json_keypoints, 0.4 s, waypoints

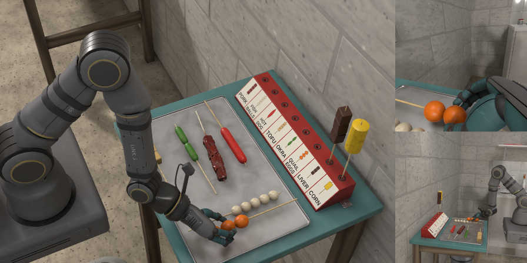R 414 -199 35, 74 0 -67, 0 -100 0, 26, tips 12 20 104, 20 58 105, 5 59 105. Base. Camera 96 -730 1099, 27 58 -77, 91 -42 0
{"arm": {"points": [325.5, -199.4, 115.6, 414.3, -176.5, 34.9, 414.2, -222.3, 34.8], "thumb": [12.4, 20.0, 104.5], "index": [19.8, 57.9, 105.2], "middle": [5.5, 58.8, 105.0]}, "base": [0.0, 0.0, 0.000]}

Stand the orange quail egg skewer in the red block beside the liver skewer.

{"arm": {"points": [394.5, -184.7, 213.4, 463.8, -165.7, 116.0, 472.8, -194.9, 121.6], "thumb": [13.5, 26.6, 102.9], "index": [19.3, 55.1, 104.5], "middle": [5.3, 55.3, 104.1]}, "base": [-0.1, 0.1, 0.000]}
